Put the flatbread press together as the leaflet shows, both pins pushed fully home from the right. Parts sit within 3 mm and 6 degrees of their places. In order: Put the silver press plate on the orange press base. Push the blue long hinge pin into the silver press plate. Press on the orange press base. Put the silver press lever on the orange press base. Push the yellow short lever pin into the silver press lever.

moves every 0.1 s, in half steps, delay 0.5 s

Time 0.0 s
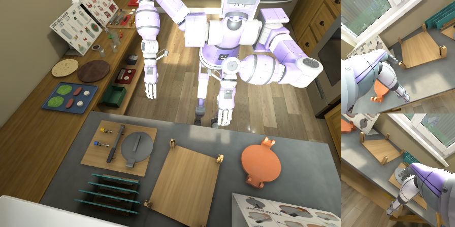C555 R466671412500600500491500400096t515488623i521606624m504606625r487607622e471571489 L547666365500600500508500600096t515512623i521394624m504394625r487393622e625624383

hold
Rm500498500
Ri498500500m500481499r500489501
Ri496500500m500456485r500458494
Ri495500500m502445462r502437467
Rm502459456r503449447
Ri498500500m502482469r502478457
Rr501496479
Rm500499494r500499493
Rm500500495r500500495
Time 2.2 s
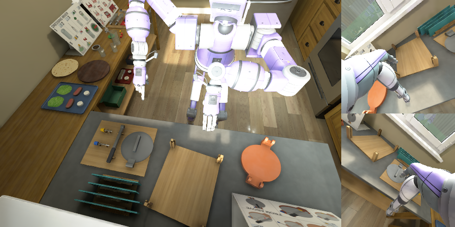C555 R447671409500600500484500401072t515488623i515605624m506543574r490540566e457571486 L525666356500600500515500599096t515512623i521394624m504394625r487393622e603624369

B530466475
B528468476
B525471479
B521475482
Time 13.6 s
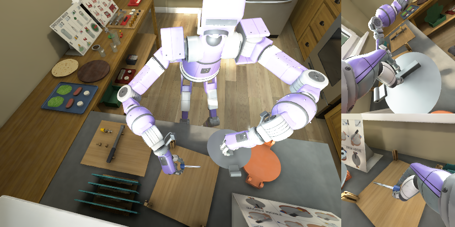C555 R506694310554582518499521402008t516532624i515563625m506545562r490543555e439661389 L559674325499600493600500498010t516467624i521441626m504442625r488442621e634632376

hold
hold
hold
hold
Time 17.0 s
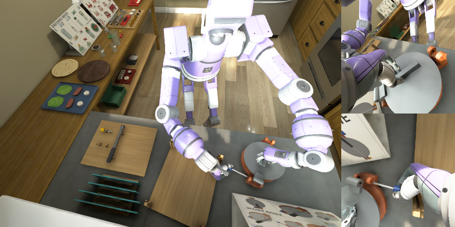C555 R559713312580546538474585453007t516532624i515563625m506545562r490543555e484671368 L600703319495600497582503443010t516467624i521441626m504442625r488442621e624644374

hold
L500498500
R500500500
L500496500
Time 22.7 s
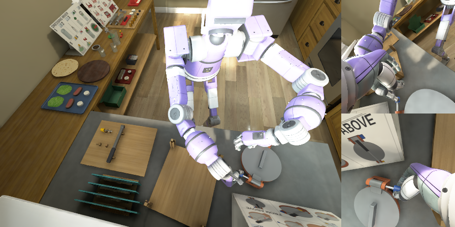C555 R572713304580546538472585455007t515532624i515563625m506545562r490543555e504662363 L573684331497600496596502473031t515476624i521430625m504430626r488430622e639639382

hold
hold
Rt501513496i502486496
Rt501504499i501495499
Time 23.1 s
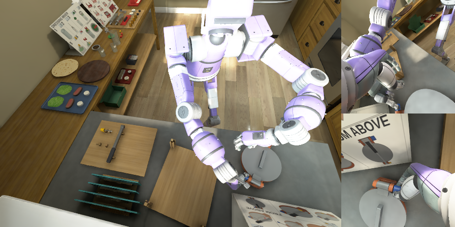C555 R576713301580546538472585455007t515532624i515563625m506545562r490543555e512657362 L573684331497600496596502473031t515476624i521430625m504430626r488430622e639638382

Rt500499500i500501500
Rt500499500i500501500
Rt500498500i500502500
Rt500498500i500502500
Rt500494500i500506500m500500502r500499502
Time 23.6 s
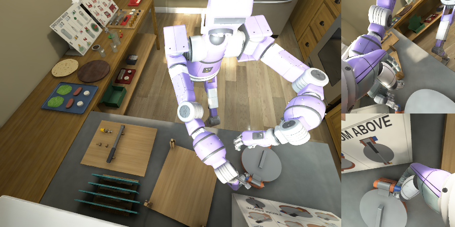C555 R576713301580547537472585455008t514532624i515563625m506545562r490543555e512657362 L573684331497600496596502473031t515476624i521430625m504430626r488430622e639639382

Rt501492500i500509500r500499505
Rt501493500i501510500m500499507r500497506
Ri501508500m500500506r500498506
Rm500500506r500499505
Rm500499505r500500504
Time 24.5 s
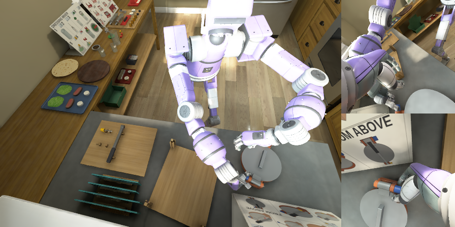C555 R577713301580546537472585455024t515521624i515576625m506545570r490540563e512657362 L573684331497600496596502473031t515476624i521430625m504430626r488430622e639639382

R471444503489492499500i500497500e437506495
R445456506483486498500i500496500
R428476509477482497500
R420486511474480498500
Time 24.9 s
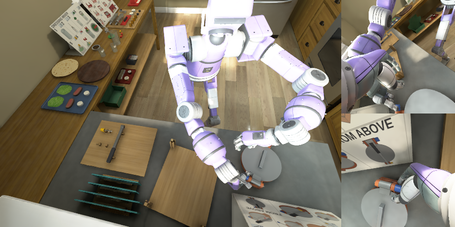C555 R577709301580547537472584454025t515521624i515578625m506543574r490540566e509658361 L573684331497600496596502473031t515476624i521430625m504430626r488430622e639639382

R419486510471480499500
R419486510472478497500 L500500500
R419488510474478498500
R419488510474478498500e420502529
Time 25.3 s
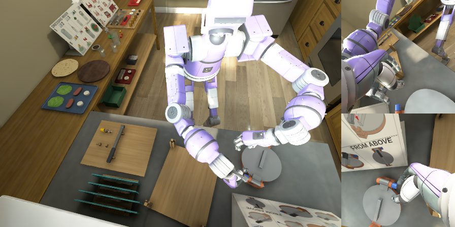C555 R566701302577551538477578442023t515521624i515574625m506543574r490540566e493661362 L573684331497600496596502473031t515476624i521430625m504430626r488430622e639638382

R421488510472480497500
R419488509472480497500
R421488510474480498500
R430488510476482499500
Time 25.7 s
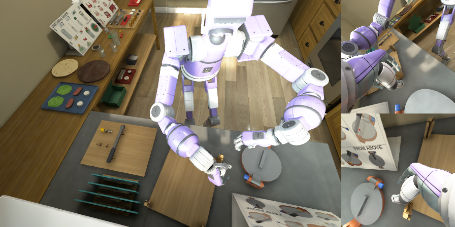C555 R548698304572559538488564424022t515521624i515573625m506543574r490540566e474665368 L573684331497600496596502473031t515476624i521430625m504430626r488430622e639638382

R440490508479484498500
R452494507485488499500
R469496504491492500500
R484496501496496500500
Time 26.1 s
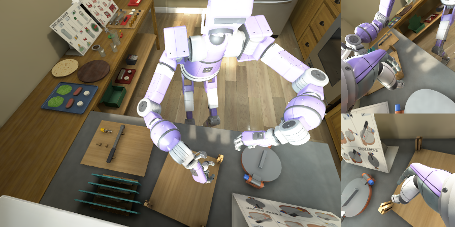C555 R531696307567565535501546411022t515521624i515573625m506543574r490540566e459665375 L573684331497600496596502473031t515476624i521430625m504430626r488430622e639639382

hold
R500502500500500500500
hold
B500500499
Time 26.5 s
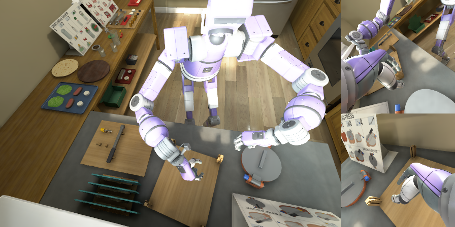C555 R520694308564569533510535407022t515521624i515573625m506543574r490540566e451665381 L573684331497600496596502473031t515476624i521430625m504430626r488430622e639639382

B500498494
B500496484
B500493472
B500490459
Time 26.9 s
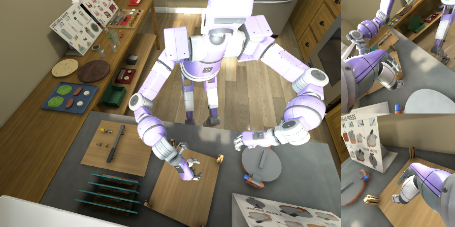C555 R519694308564570532510534407022t515521624i515573625m506543574r490540566e451665381 L573684331497600496596502473031t515476624i521430625m504430626r488430622e639639382

B500488450
B500486440
B500484435
B500483429
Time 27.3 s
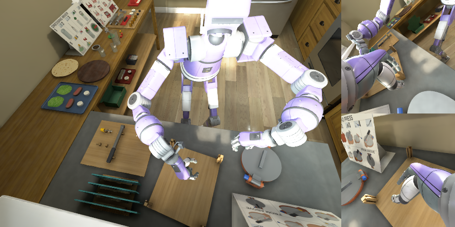C555 R511694309565570530506534406022t515521624i515573625m506543574r490540566e446665385 L566684329496600496595502469031t515476624i521430625m504430626r488430622e634638377

B500482424
B499481422
B499481423
B499482424
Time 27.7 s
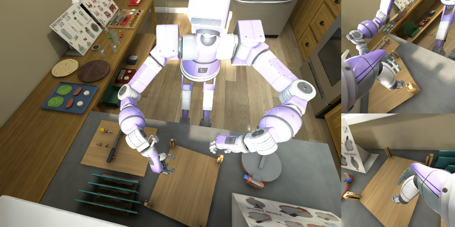C555 R480694316570570518490534407022t515521624i515573625m506543574r490540566e429665402 L538684326496600497588502453031t515476624i521430625m504430626r488430622e613639362

B500483428
B500485435
B500486441
B500488450
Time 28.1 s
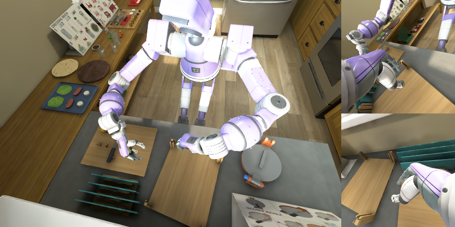C555 R441694334572570501468534411022t515521624i515573625m506543574r490540566e411665430 L500684331495600498575502434031t515476624i521430625m504430626r488430622e581639348

B500490459
B500493471
B500496483
hold
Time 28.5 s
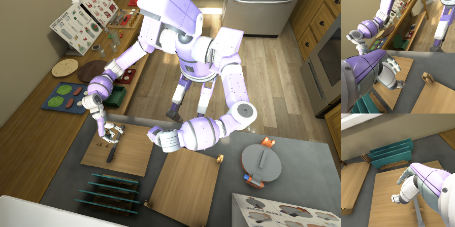C555 R412694356571570487451534420022t515521624i515573625m506543574r490540566e402665456 L468684341495600499560502420031t515476624i521430625m504430626r488430622e552638342

hold
hold
hold
hold
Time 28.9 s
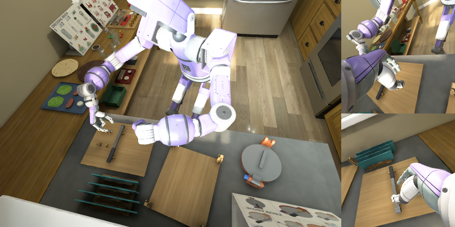C555 R399694369569569480444534424022t515521624i515573625m506543574r490540566e399665469 L454684349495600499552502415031t515476624i521430625m504430626r488430622e538638341

R495502502497498501500 L488504501500494500500
R490506502496494503500 L474510503500488500500
R482508504493490505500 L458518503500480500500
R478510504492488507500 L445522503498474499500
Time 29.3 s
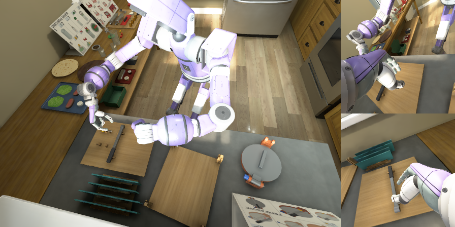C555 R400694368569570480444534424022t515521624i515573625m506543574r490540566e399665469 L455684348495600499552502415031t515476624i521430625m504430626r488430622e538638341

R474512507489486508500 L436526506498468499500
R471514508488484510500 L432526506500466500500
R469516509488482510500 L430528505500466500500e456504511
R469516509487482509500 L429528507499466502500e452500511
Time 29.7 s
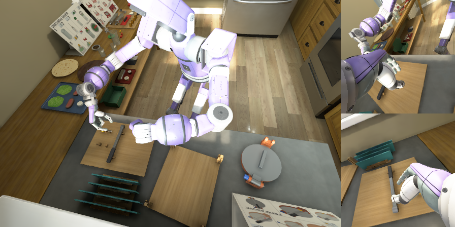C555 R398695369568570481447531421022t515521624i515573625m506543574r490540566e399665469 L449686349495600499560502420031t515476624i521430625m504430626r488430622e535639341

R470516507487482509500 L429526507497466501500
R470516507488482510500 L429528507497466501500
R470514507488482510500 L428526506499466502500
R471514508488482510500 L430526505500466500500
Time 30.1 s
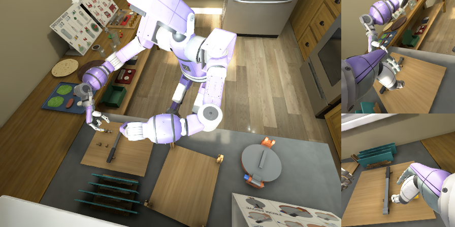C555 R391698371566573483455520413022t515521624i515573625m506543574r490540566e400666468 L435692350497600498577501437031t515476624i521430625m504430626r488430622e525641344

R474512507489484508500 L436526506500468500500
R479510507492488507500 L446522504497472501500
R487508504496492504500 L461516503497480501500
R490504502496494503500 L472510502499486502500
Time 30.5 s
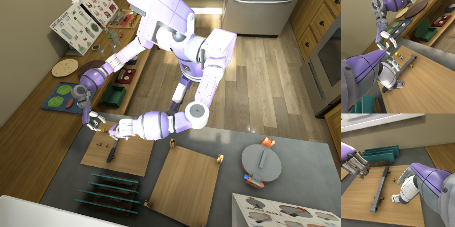C555 R384702373563576485466509406022t515521624i515573625m506543574r490540566e400666466 L420698351498600496591500458031t515476624i521430625m504430626r488430622e514642348

L487506500
R500502500499500502500 L496502500
hold
hold
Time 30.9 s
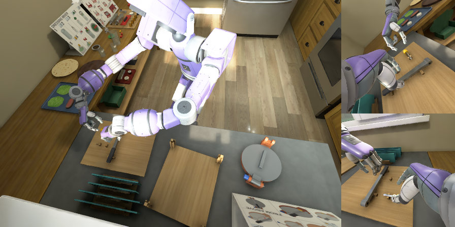C555 R380704374561578486475501403022t515521624i515573625m506543574r490540566e401666462 L408702352499600496597500477031t515476624i521430625m504430626r488430622e504643353

R498518499 L501520498
R498536499501498498500 L501538498498498499500
R501544498501496498500 L500544500e494514508
R501540498 L500540500
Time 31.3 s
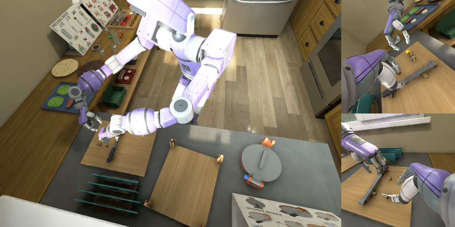C555 R379704374560579485477500403022t515521624i515573625m506543574r490540566e401666462 L406703352499600496598500480031t515476624i521430625m504430626r488430622e502644355

R500536500 L500534500
R499532502 L500530500
R500518500 L500518500
hold
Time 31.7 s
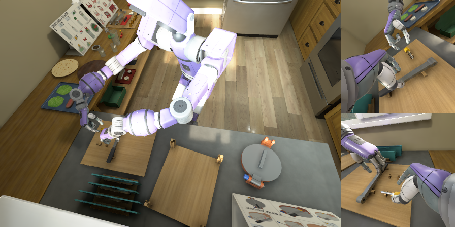C555 R379710374561578487478500402022t515521624i515573625m506543574r490540566e402667458 L406710352499600495598500481031t515476624i521430625m504430626r488430622e502646356

hold
Rt500502500i500498500 Lt500497500i500501500m500503499r500503500
Rt500504500i500496500 Lt500495500i500504500m500506499r500505500
Ri500496500 Lm500505500r500505500
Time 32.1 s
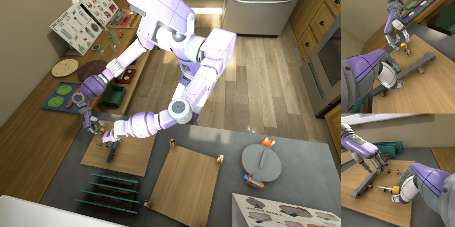C555 R379717374561578487478500402022t515521624i515573625m506543574r490540566e404668456 L406716352499600495598500481031t515476624i521430625m504430626r488430622e501650357

Rt500504500i500496500 Lt500496500i500504500m500504500r500505500
Rt500503500i500496500 Lt500496500i500504500m500504500r500505500
Rt500503500i500496500 Li500504500m500505500r500505500
Rt500504500i500496500 Lt500496500i500504500m500504500r500505500
Ri500496500 Lt500496500i500504500m500505500r500505500
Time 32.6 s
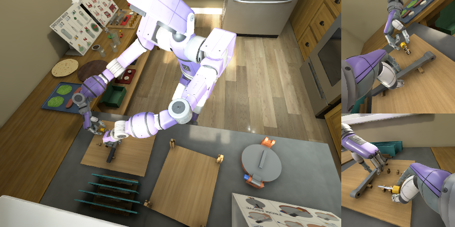C555 R379717374561578487478500402018t515524624i515570625m506543574r490540566e404668456 L406716352499600495598500481023t515472624i521433625m504435625r488434622e501650357

Rt500504500i500495500 Lt500501500i500504500m500499500r500500499
Rt500504500i500495500 Li500504501r500499499
Rt500501499i500498499 Li500504500
Rt500506498i501493498m500500499r500500498 Lt500494499i500501499m500503500
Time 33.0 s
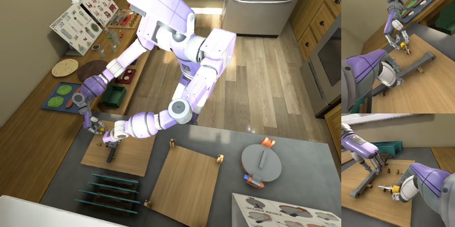C555 R379717374561578487478500402012t515528624i515566625m506543574r490540566e404668456 L406716352499600495598500481015t515469624i521438625m504440625r488440622e501650357

Rt501512497i502488496m500500497r500500497 Lt501488497i500503498m500505499
Rt501514496i502487496 Lt501485496i500505498r500501500
Rt501514496i502487496m500500497r500500497 Lm500504498
Rm500500497r500500497 Li500507498m500505498
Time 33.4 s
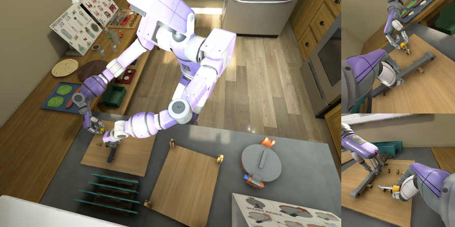C555 R379717374561578487478500402009t515530625i515563626m506543574r490540566e404668456 L406716352499600495598500481015t515470625i521441626m504439625r488440621e501650357

Rm500500497
Ri502486495m500500497r500501497
hold
Rm500500497r500501497 L500496500
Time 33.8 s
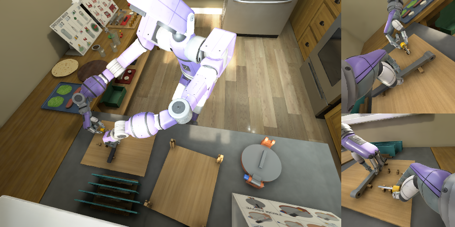C555 R379717374561578487478500402007t515531624i516562625m507544571r490540563e404668456 L406716352499600495598500481011t515467624i521440625m504440626r488440621e501650357

R500496500 L500480500
R500492500i502487496m500500497r500501498 L503458499
R500490500 L516444499500502500500
R502488501 L536438500
R502484501m500501498r500501499 L564446501500506500500e566462453
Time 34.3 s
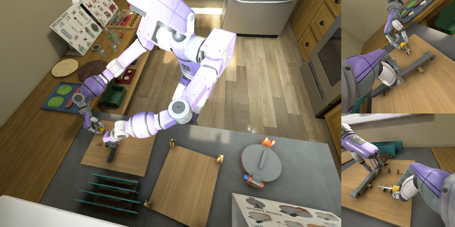C555 R379717374561578487478500402007t515531624i515562625m507544567r490541559e404668456 L406716352499600495598500481011t515467624i522441625m504441625r488440621e501649357

R500484500 L589458502501508498500e587468452
R500482500 L603464500501510498500e603474456
R500480500 L606464502503510499500e606476464
R500482500 L606466504503510499500
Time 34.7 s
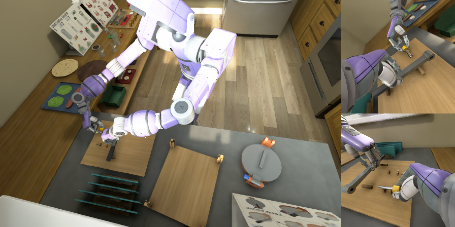C555 R379715374561578487478500402007t515531624i515562625m507544564r490542557e403668457 L410705352499600494598500480011t515467624i522441625m504441626r488440621e506644352

R500482500 L606466504501510498500
R500484500 L606466502501510498500
R500486500 L605464501501510498500
R500488500 L596468501501508498500e592478504
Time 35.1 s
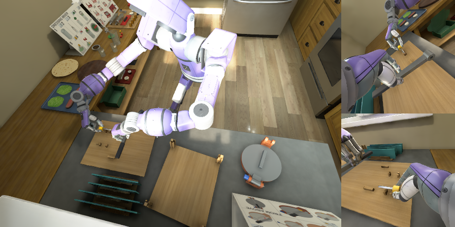C555 R379711374561578487478500402008t515531624i515562625m507545563r490543556e402667458 L431696353498600495596500474011t515467624i522441625m504441626r488440621e527637343

R500490500 L584472502501508498500
R500492500 L564480501501506498500
R500492500 L547486501501504498500
L522492500
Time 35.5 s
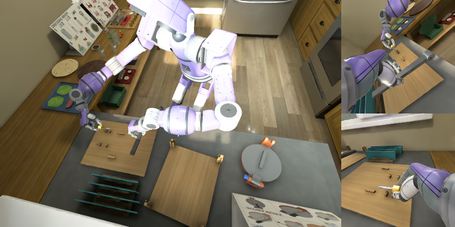C555 R379707374561578487478500402008t515531624i515562625m507545563r490543556e402666459 L453689353498600494594500467011t515467624i522441625m504441626r488440621e550634340

hold
hold
hold
hold
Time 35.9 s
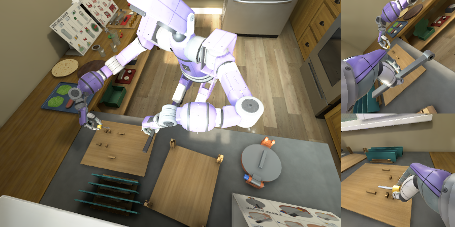C555 R379706374561578487478500402008t515531624i515562625m507545563r490543556e401666460 L468684354498600495593500463011t515467624i522441625m504441626r488440621e564631342

B499502500
B497506500
B494510499
B492514499
Li499506498m501506498r500501500 B490518499
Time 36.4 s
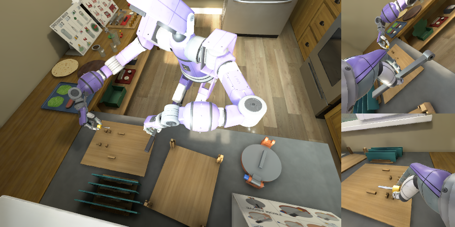C555 R379705374561578487478500402008t515531624i515562625m507545563r490543556e401666460 L469684354498600495593499463011t515467624i522441625m504441626r488440621e564631342

B489522499
R500500500 B487526498
B485528498
B483530498
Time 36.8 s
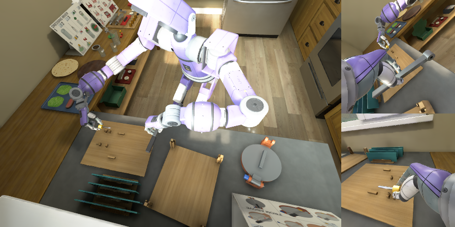C555 R382706374561578487478500402008t515531624i515562625m507545563r490543556e406666459 L472684353499600495593499463011t515467624i522441625m504441626r488440621e569631342

B482533498
B481535497
B480536497
B479538497
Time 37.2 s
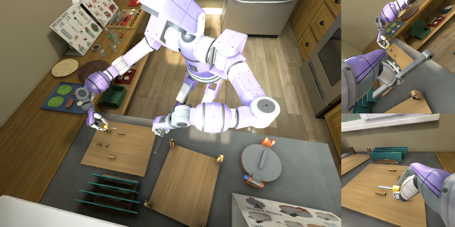C555 R393706372561578486478500403008t515531624i515562625m507545563r490543556e417666458 L482684352499600495593499462011t515467624i521441625m504441626r487441621e580631340

B479538497
B480537497
B480538497
B480538498
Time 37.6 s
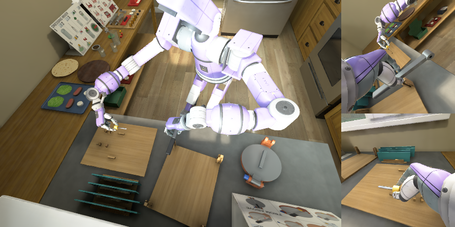C555 R409706371560578486477500403008t515531624i515562625m507545563r490543556e434666457 L498684350499600495592499461011t515467624i521441625m504441626r487441621e596631337

B480536498
B481535498
B482533497
B484530497
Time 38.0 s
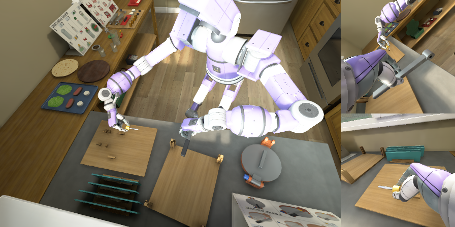C555 R427706370560578485476500403008t515531624i515562625m507545563r490543556e453666455 L516684347498600495592499461011t515467624i521441625m504441626r487441621e614631334

B486527498
B487524499
B489520499
B490517499
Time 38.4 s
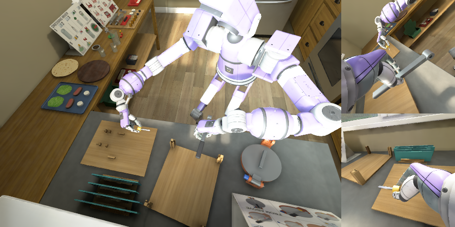C555 R444705368560578485475500403008t515531624i515562625m507545563r490543556e470666453 L533684345498600495592499460011t515467624i521441625m504441626r487441621e630631330

Lt499488496i500505498m500506496r500501500 B492514499
B495510499
B498505499
hold
